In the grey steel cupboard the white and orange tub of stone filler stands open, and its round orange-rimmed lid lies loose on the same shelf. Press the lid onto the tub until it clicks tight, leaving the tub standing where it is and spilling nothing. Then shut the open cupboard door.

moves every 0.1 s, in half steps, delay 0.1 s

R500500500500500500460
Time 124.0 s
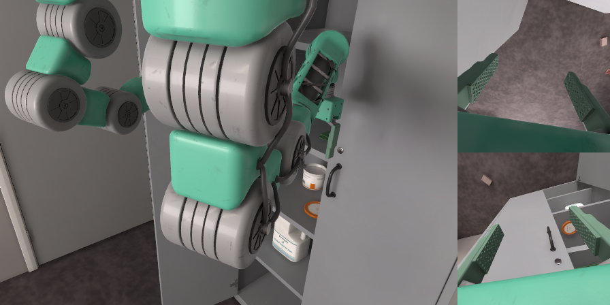C527 R560597451500600500438500579104e519556369 L481595511500600500561500421104e436568436

R503500497499496497460 L487502494
R508500494498488493460 L469506485
R514502490498476489500 L453510477
R519502488497468484500 L447512475
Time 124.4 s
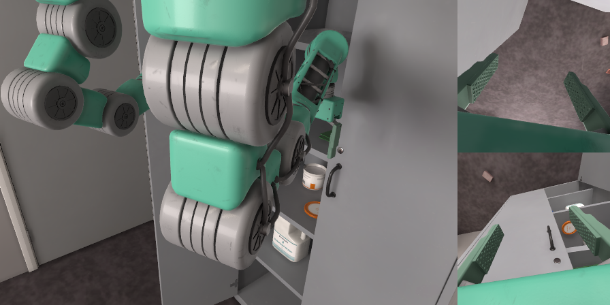C527 R561597450504600499432503574100e519556368 L475596509500600500561500421104e433569432

R527502484495458477460 L443512474
R532500481495450473460 L444512472
R535502478494442468460 L444512472
R539500478493436466460 L446512473
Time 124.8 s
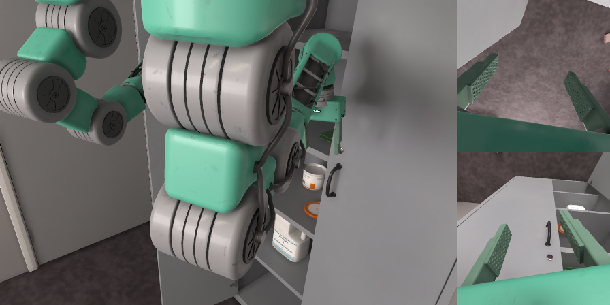C527 R567597446522598500414519547066e515559363 L464598504500600500561500421104e428570423

R539500478491434465466 L445512475
R541498478491434465500 L445512475
R539500478487436464500 L445512475
R540500476483438463500 L446512473
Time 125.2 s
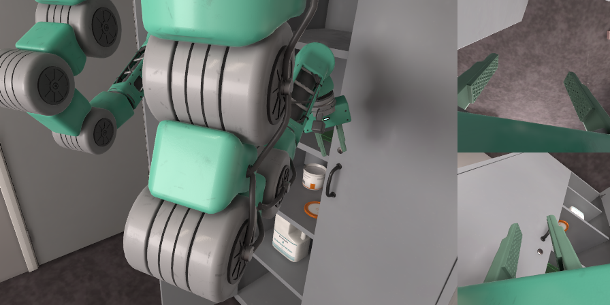C527 R576597442543590509410543503032e511563353 L453601498500600500561500421104e426572415

R540498476477440462500 L445512475
R540498476473442463500e485556465 L444512479e500500477
R540496476467446461500 L443512482
R541498474464448458500 L441510488
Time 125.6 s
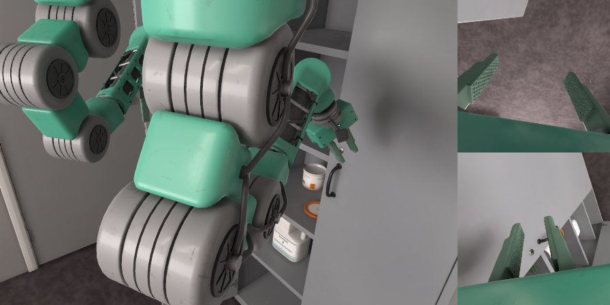C527 R584597437560578515432560459032e507572345 L442603494500600500561500421104e426573407

R539494473460452457500 L439508494
R539498473456458455500 L439510500
R538494475452462454500 L439508506
R536494474450468453500 L441506511
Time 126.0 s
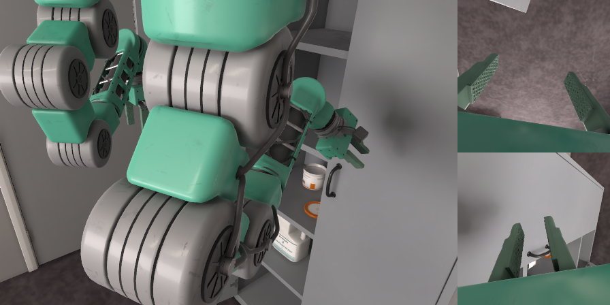C527 R591596432577562515468558425032e504574338 L429605494500600500561500421104e429574405

R536492474451470451500e486502468 L441504518
R534492476451470451500 L442504522
R531492477452472454500 L444504523
R531494479455474457500 L444506523
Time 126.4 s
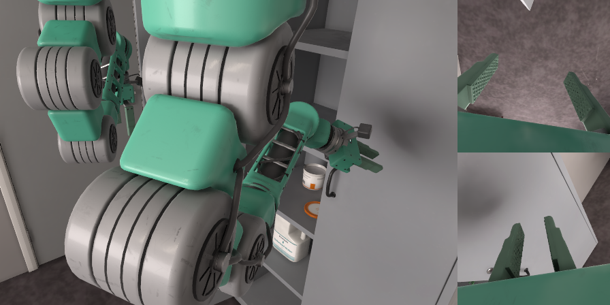C527 R598594427591539515502532405032e501575331 L418606498500600500561500421104e432574409

R525494483461476461500 L445504525
R520494486467480467500 L448504522
R516496491475484474500 L463500517
R513496494481488481500 L480500508
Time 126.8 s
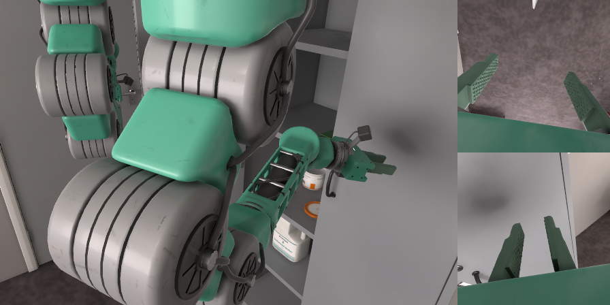C527 R603593424595521522521506402032e498576326 L408606502500600500561500421104e432574416

R508498496489494488500
R503498497
hold
hold
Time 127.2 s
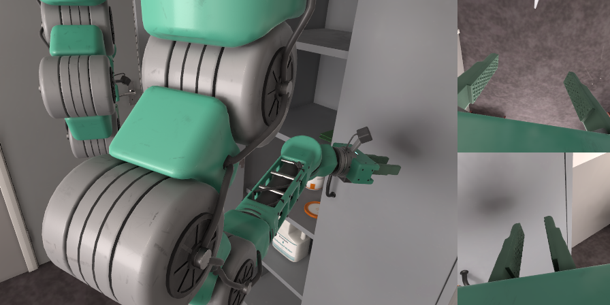C527 R604592423596517524524500403032e498577325 L407607502500600500561500421104e432574416

hold
B501502500
B503509500
B505518501
B508528501
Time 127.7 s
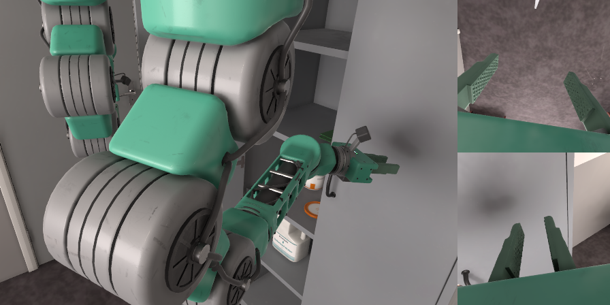C527 R603592427596517524524500403032e496577329 L406607505500600500561500421104e430574420

B511536501
B514543502
B515549502
B517555502
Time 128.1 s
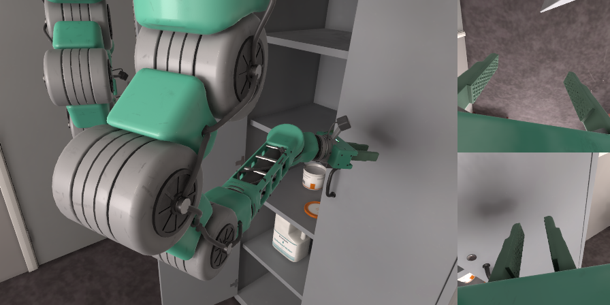C527 R596592445595517524524500403032e490577347 L399607523500600500562500421104e423574437

B518560502
B519564502
B520566502
B520566503
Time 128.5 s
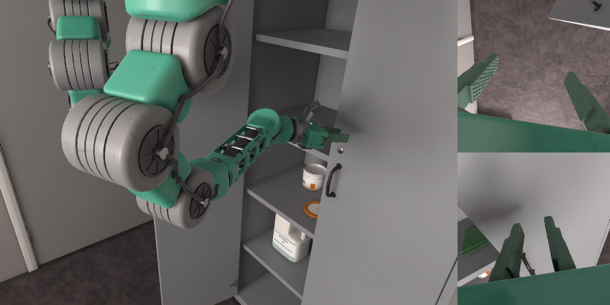C527 R585593472595518525525500403032e480577373 L387607549500600500562500422104e413574463

B520565503
B519564503
B519562502
B518557502
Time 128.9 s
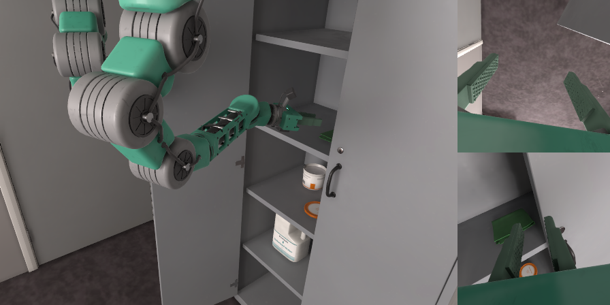C527 R573593501595518525526500403032e469577401 L375607576500600500563500422104e401574491

B516551502
B514546502
B512539501
B509531501
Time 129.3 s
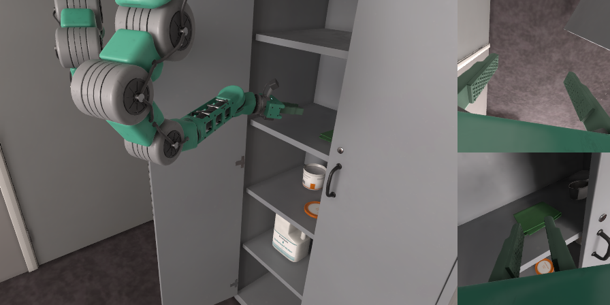C527 R565593522595518526526500403032e462577421 L366606596500600500563500423104e393574510

B507522501
B504513501
hold
hold
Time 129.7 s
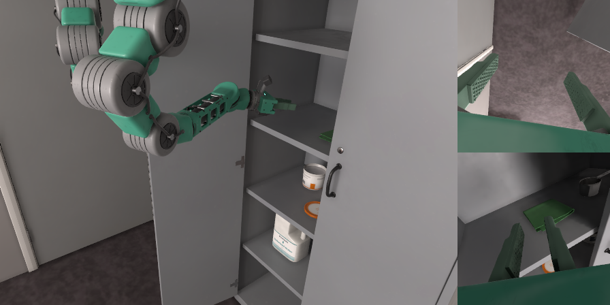C527 R562592528595517526526500404032e459577428 L364606602500600500564500423104e391574516

hold
hold
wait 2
R500502500 L500502500
R500506500e500506500 L500506500e500506500
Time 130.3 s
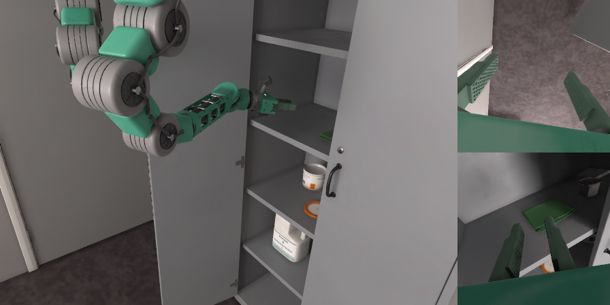C527 R563593528595517526526500404032e459577427 L364607601500600500564500423104e391574516

R500514500e500514500 L500514500e500514500
R500522500e500522500 L500522500e500522500
R500528500e500530500 L500528500e500528500
R500534500e500536500 L500534500e500534500
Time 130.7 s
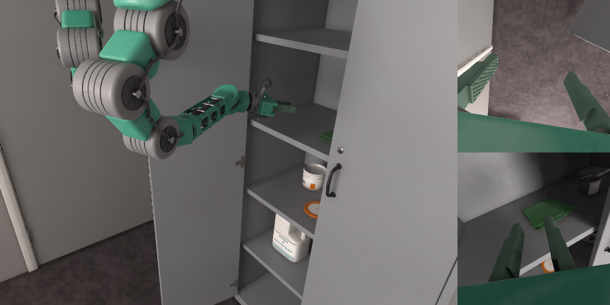C527 R563596528595518526526500404032e459581427 L364610601500600500564500423104e391578516

R500540500e500540500 L500540500e500540500
R500546500e500542500 L500546500e500546500
R500552500e500546500 L500552500e500550500
R500558500e500550500 L500556500e501554498
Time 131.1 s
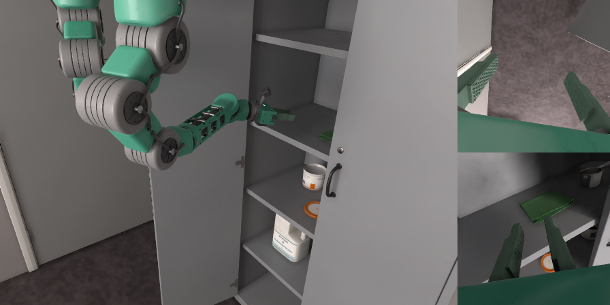C527 R563605528595517526526500404032e459589427 L364619602500600500564500423104e391587516

R500552500e500550500 L500552500e500550500
R500550500e500550500 L500550500e500550500
R500544500e500548500 L500546500e500546500
R500546500e500548500 L500546500e500546500
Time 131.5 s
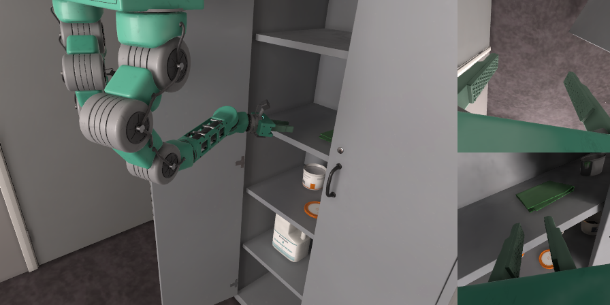C527 R563615528595517526526500404032e459599427 L364629602500600500564500423104e391597516

R500544500e500546500 L500544500e500544500
R500546500e500546500 L500548500e500546500
R500546500e500546500 L500548500e500548500
R500548500e500546500 L500548500e500548500
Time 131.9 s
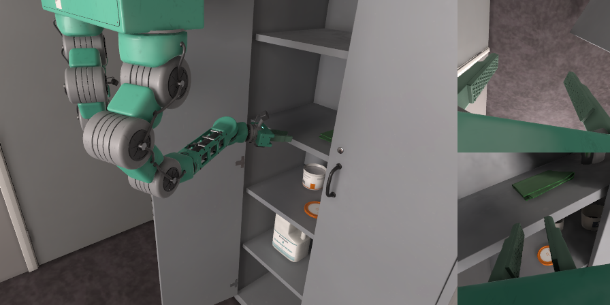C527 R563625528595517526526500404032e459609427 L364639602500600500564500423104e391606516

R500546500e500546500 L500544500e500546500
R500546500e500546500 L500546500e500546500
R500544500e500546500 L500544500e500546500
R500548500e500546500 L500548500e500548500
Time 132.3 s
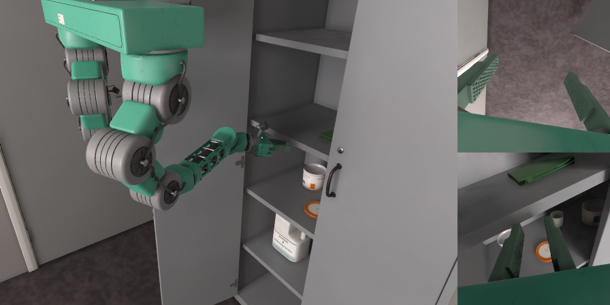C527 R563634528595517526526500404032e459618427 L364648602500600500564500423104e391616516

R500544500e500546500 L500546500e500546500
R500544500e500546500 L500546500e500544500
R500542500e500544500 L500542500e500542500
R500542500e500542500 L500540500e500542500
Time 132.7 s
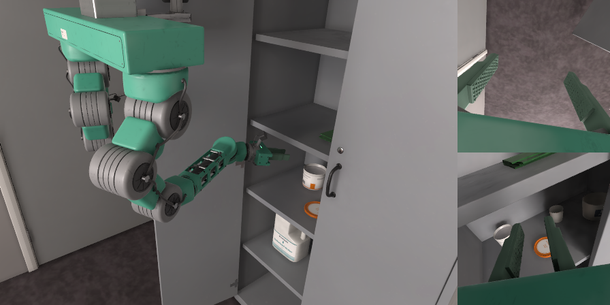C527 R563643528595517526526500404032e459627427 L364657602500600500564500423104e391625516

R500542500e500542500 L500542500e500542500
R500542500e500542500 L500542500e500542500
R500542500e500542500 L500542500e500542500
R499544502e500544500 L500544500e500544500
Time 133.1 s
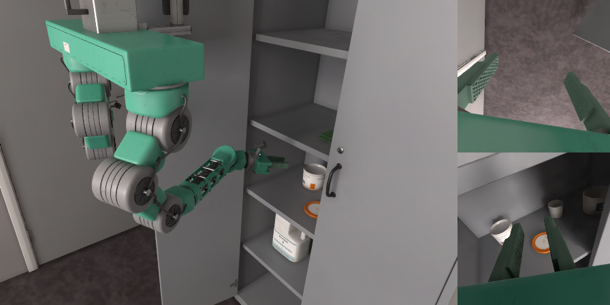C527 R563652528595517526526500404032e459636427 L364666602500600500564500423104e391633516

R500544500e500544500 L500544500e500544500
R500544500e500544500 L500546500e500544500
R500542500e500544500 L500542500e500544500
R500542500e500544500 L500542500e500544500
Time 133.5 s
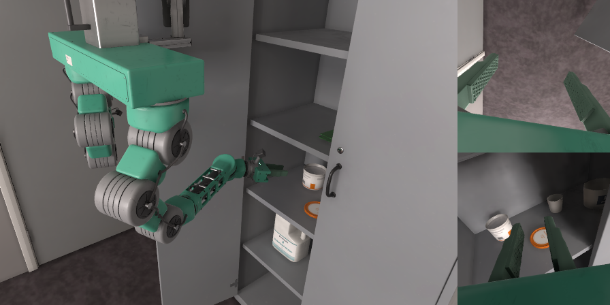C527 R563661528595517526526500404032e459645427 L364675602500600500564500423104e391642516

R500544500e500544500 L500542500e500544500
R500544500e500544500 L500544500e500544500
R500542500e500542500 L500542500e500542500
R500540500e500540500 L500542500e500540500
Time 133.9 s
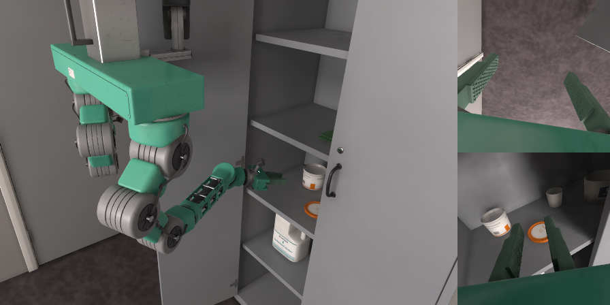C527 R563669528595517526526500404032e459654427 L364683602500600500564500423104e391651516

R500538500e500538500 L500540500e500538500
R500540500e500538500 L500540500e500540500
R500542500e500540500 L500540500e500540500
R500542500e500540500 L500540500e500540500
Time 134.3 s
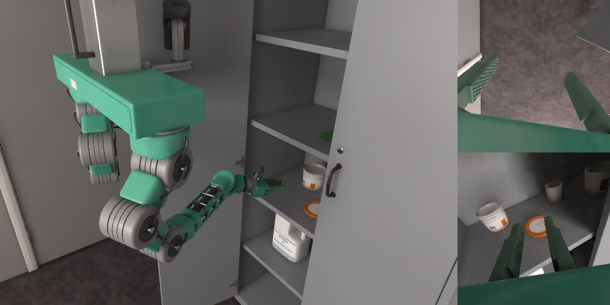C527 R563677528595517526526500404032e459661427 L364692602500600500564500423104e391659516

R500538500e500540500 L500538500e500540500
R500538500e500540500 L500540500e500540500
R500536500e500540500 L500536500e500538500
R500532500e500538500 L500532500e500534500
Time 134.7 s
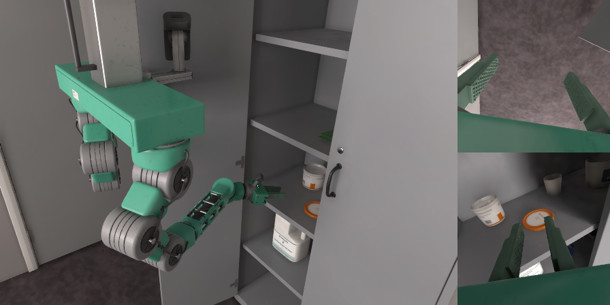C527 R563685528595517526526500404032e459669427 L364699602500600500564500423104e391667516

R500526500e500534500 L500524500e501530503
R500518500e500524500 L500518500e501522503
R500510500e500512500 L500510500e502512501
hold
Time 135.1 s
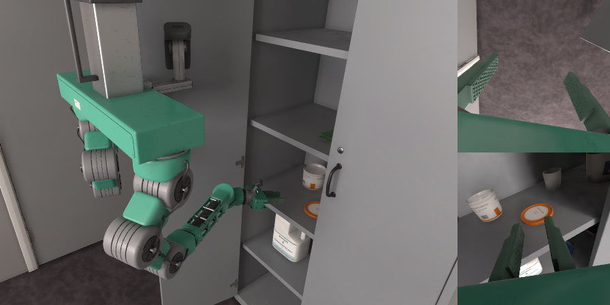C527 R563690528595517526526500404032e459675427 L364704602500600500564500423104e391672516

hold
L500502500
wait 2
R508502503492496497500
R516504508485492495500
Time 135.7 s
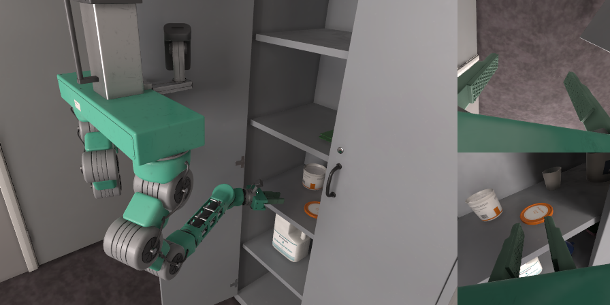C527 R563690528595517526527500404032e459674427 L364704602500600500564500423104e391672516

R526504511477488492500
R532506513470486490500
R539508516462480487500
R544510519456478485500
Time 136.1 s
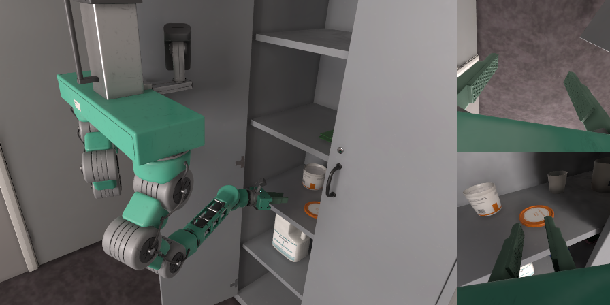C527 R568691530594517531534481408032e460674430 L364704602500600500564500423104e391672516

R548508521453476484500
R548508521453476484500
R548510521455476484500e519492525
R548512521453476484500e523492527 Le500504500
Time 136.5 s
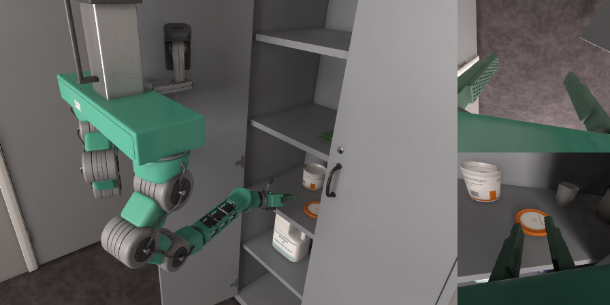C527 R578693534589518541544449426032e464672435 L364704602500600500564500423104e391672516

R548512521453476484500e526490528 Le500506500
R547512518453476484500
R547512518455476484500e533482528
R547512518453476484500e519494517 Le501494498
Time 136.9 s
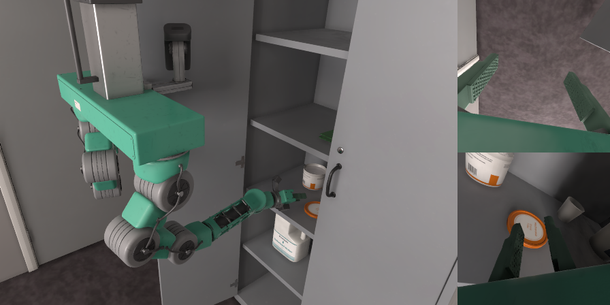C527 R588695538584523548547424455032e470669441 L364704602500600500564500423104e391672516

R547512518453476484500
R547512518453476484500
R545512516456480485500e542470531
R540514512462484487500e536494525
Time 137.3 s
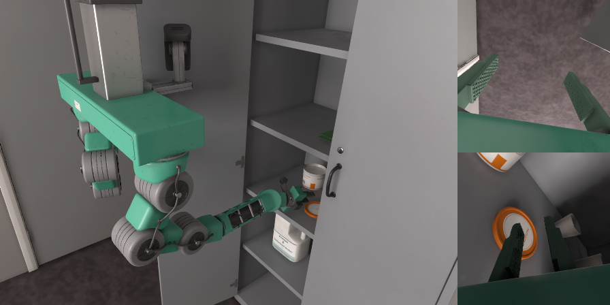C527 R597698542579530553542410489032e478664447 L364704602500600500564500423104e391672516

R537518509466490488500e533504526
R538518507468496489500
R535516503474500491500
R527512503479502493500
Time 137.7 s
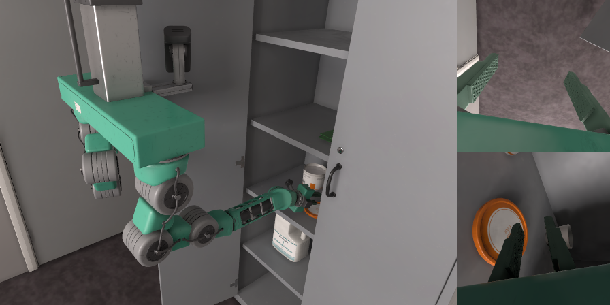C527 R605701544579536550535407513032e484664452 L364704602500600500564500423104e391672516

R515510499
R504504499
hold
hold
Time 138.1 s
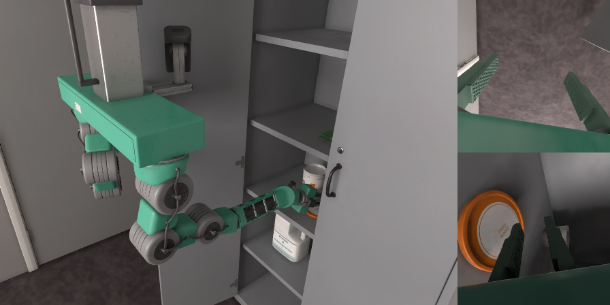C527 R608702544580537547533407519032e486664454 L364704602500600500564500423104e391672516

hold
R500514500
R498528499
R489534494
R481522487
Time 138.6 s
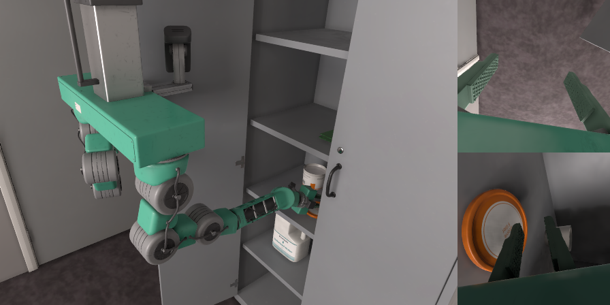C527 R608706544580538547533407519032e486666454 L364704602500600500564500423104e391672516

R467516474
R454510463
R443510457
R442510455
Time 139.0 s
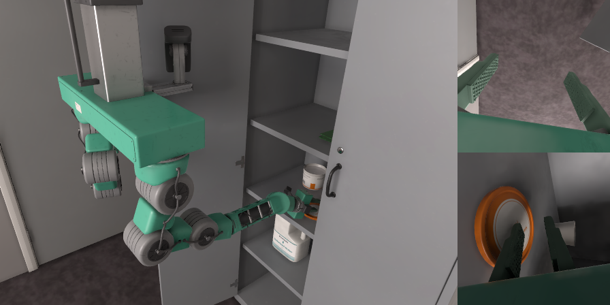C527 R601707538580537547532407518031e478667447 L364704602500600500564500423104e391672516

R443510455
R443510455
R445508458
R452504462
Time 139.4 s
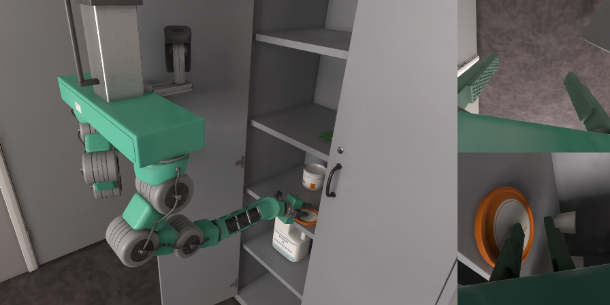C527 R590707530580537547532407518031e468666438 L364704602500600500564500423104e391672516

R468492476
R486480491
R497480501
R501490503
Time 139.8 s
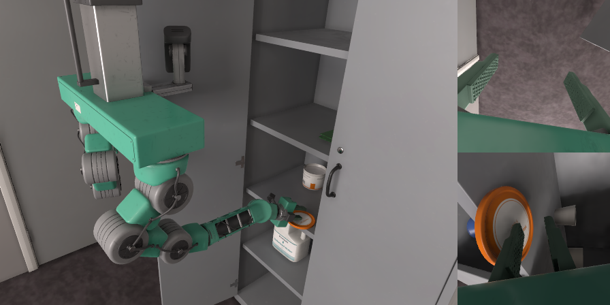C527 R585705526580537547532407518032e464666435 L364704601500600500564500423104e391672516

hold
hold
hold
hold
